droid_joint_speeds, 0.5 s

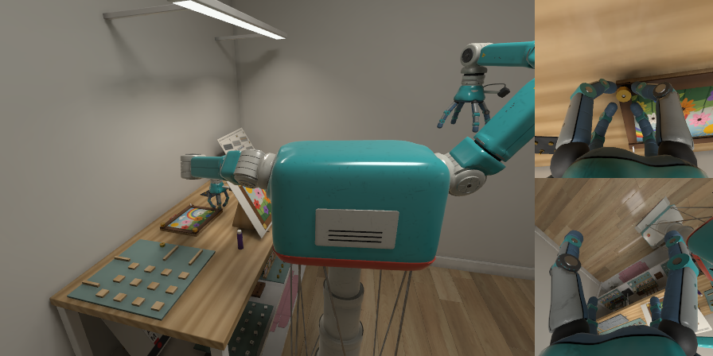R joints 18 146 1 107 -31 93 105, 279 -395 465, 0 0 -100, 0 100 0, 126, tips 0 -73 123, 72 0 123, 0 72 123, -72 0 123. L joints 50 70 -62 64 -91 74 -152, 481 557 41, -1 0 -100, -90 -43 1, 33, tips 0 23 123, 23 0 123, 0 -23 123, -23 0 123. Torso joints 522. Base. Camera -747 111 654, 93 15 -35, 14 -99 -4

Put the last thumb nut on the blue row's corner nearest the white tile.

[0.00, 0.00, 0.00, 0.00, 0.00, 0.00, 0.00, 0.00, 0.000, 0.000, 0.000, 0.000, 0.000, 0.000, 0.000, 0.000, 0.000, 0.000, 0.000, 0.000, 0.06, 0.24, 0.06, 0.26, 0.08, 0.16, 0.39, 0.73, 0.000, 0.000, 0.000, 0.000, 0.000, 0.000, 0.000, 0.000, 0.000, 0.000, 0.000, 0.000, 0.000, 0.000, 0.000, 0.000]
